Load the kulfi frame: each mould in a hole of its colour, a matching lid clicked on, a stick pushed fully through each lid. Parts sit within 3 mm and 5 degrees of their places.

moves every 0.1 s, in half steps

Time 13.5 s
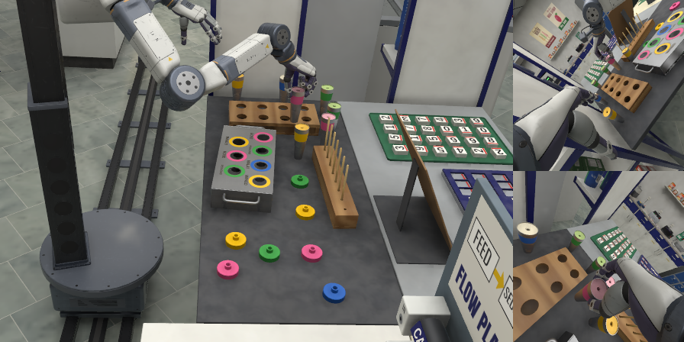C534 R545691641500600500592500539034t515523624i524572625m506572625r490540559l479540553e466661574 L468678691527596508408523531096t515512623i521394624m504394625r487393622l472396602e398671763

R453452443500494500500t502525492i498486496m499488496l500501498
R439478424501492502500
R433496416501492502500t502524493i499486497m500489496r500501499l500501499e438464400
R431508412501492502500t502525492m500488496l500501499
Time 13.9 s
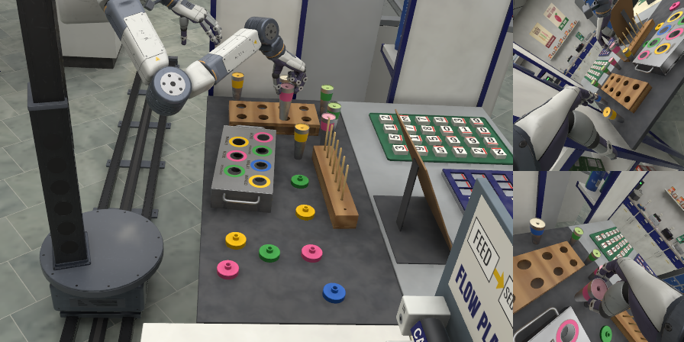C534 R534685628500600500590500543034t515523624i523572625m505571625r490541557l478541552e458656558 L468678691527596508408523531096t515512623i521394624m504394625r487393622l472396602e398671763

R431510412500492500500t502527492i499485497
R429510413500492500500r499501499
R430510415500492500500t502526492
R439508424500492500500t502524493i498486497r499502499e442392419
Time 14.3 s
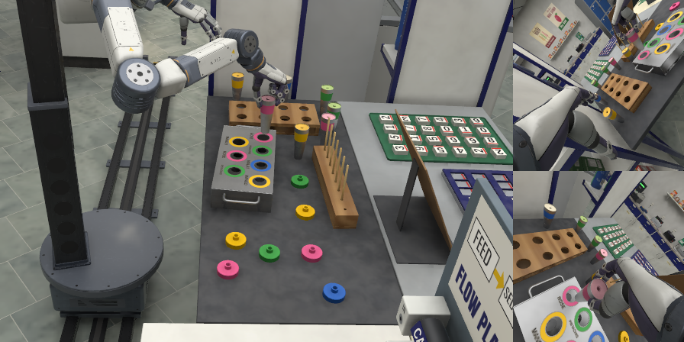C534 R521687611501600500588499548034t515523624i524572625m506571625r490542556l478542551e442642538 L468678691527596508408523531096t515512623i521394624m504394625r487393622l472396602e398671764

R447508437501494502500t502523494i498487497m500489497e448408440
R451508442501494502500t502522494m500490497e433458466
R445510435501494502500t502521494i499488497e405504483
R442510426498494501500e392514489
